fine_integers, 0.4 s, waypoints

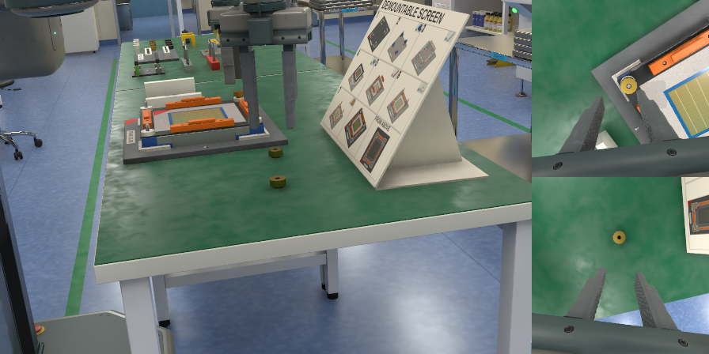R 477 -446 129, 0 0 -100, 91 -41 0, 46. L 497 133 96, 1 0 -100, -40 -92 -1, 52. Base. Camera 299 -1424 385, 15 93 -33, 98 -19 -7
47724,-44573,12946,-26313,-17114,16,4595,49679,13333,9561,-30705,6428,-127,5199,0,0,0

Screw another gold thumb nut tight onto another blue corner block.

47727,-44460,13001,-26317,-17119,21,4595,46355,22850,10032,-30316,-8180,-29,5199,1,0,-2
